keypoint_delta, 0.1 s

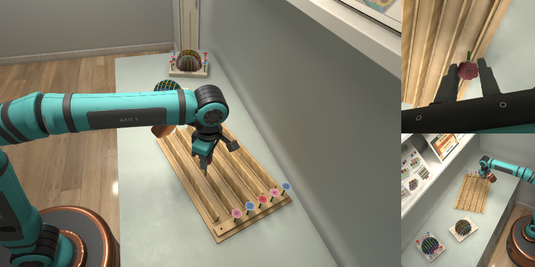R 31 621 491, 0 100 -1, -44 -1 -90, 29. Base. Camera 792, 1 71 70, 100 -2 0

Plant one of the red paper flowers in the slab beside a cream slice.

R476503569502500497499501508 B500500500
